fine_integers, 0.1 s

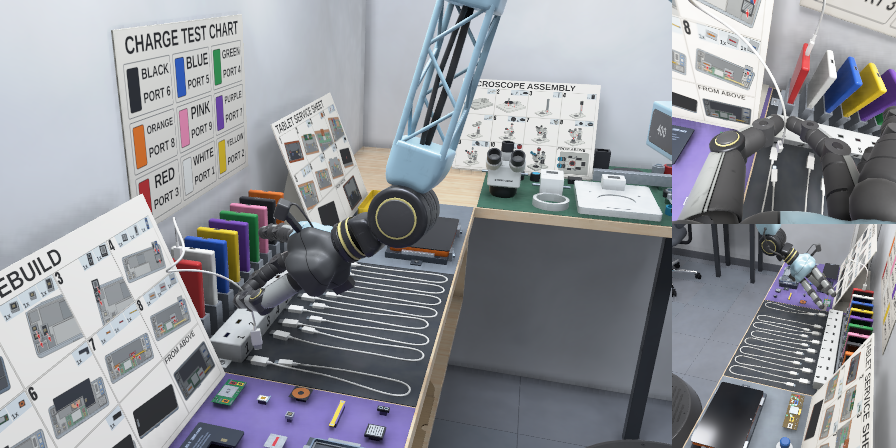R 835 192 125, 81 -17 -56, -10 -98 16, 1, tips 0 -12 176, 30 124 157, 0 12 178, -30 124 158. Base. Camera 640 1054 574, 7 -93 -36, -100 -8 1
83458,19237,12520,26158,-140,13646,65,0,-1218,17557,3034,12448,15681,0,1177,17813,-3034,12406,15763,0,0,0

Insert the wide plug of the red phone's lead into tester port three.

82530,16949,12779,26508,-1501,13938,0,0,-1046,17497,3034,12432,15699,0,895,17630,-3034,12466,15722,2,0,-3
